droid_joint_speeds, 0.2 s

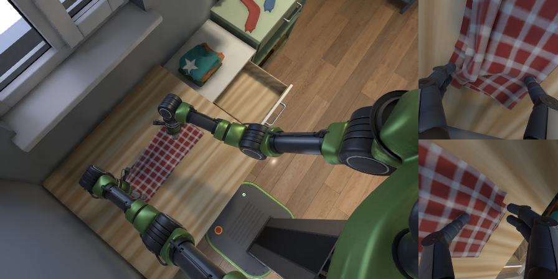R joints -12 27 61 17 -97 65, 629 -115 793, 23 -29 -93, 57 -73 37, 66, tips 0 -42 146, 12 41 146, -12 41 147. L joints 4 37 41 9 -116 13, 600 245 776, 2 0 -100, -96 -29 -2, 125, tips 0 74 144, 12 -64 147, -12 -72 145. Torso joints 646. Base. Camera 285 133 1918, 15 -24 -96, -79 -61 3

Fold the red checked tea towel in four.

[0.00, 0.00, 0.00, 0.00, 0.00, 0.00, 0.47, 0.000, 0.000, 0.000, 0.000, 0.000, 0.000, 0.000, 0.000, 0.000, 0.00, 0.00, -0.03, -0.01, 0.01, -0.03, 0.01, 0.000, -0.004, 0.005, 0.000, 0.000, 0.000, 0.000, 0.016, 0.004, 0.000, 0.000, 0.000, 0.00]
